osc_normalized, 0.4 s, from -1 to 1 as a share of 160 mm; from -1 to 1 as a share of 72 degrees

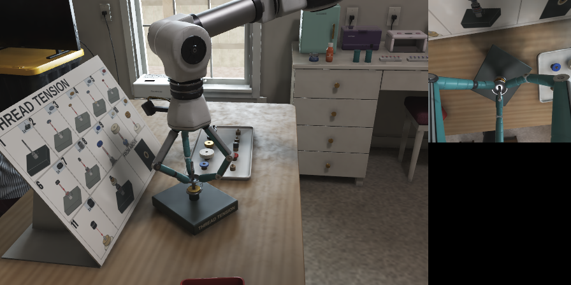R 569 -43 51, 0 0 -100, -48 -88 0, 24, tips 0 -17 166, 17 9 167, -16 9 167. Base. Camera 300 582 494, 30 -84 -45, -95 -32 -3

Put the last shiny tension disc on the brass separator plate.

[-0.002, -0.003, -0.073, 0.000, 0.000, 0.000, 0.89, 0.000, 0.000, 0.000, 0.000, 0.000, 0.000, 0.000, 0.000, 0.000, 0.000, 0.000, 0.000]
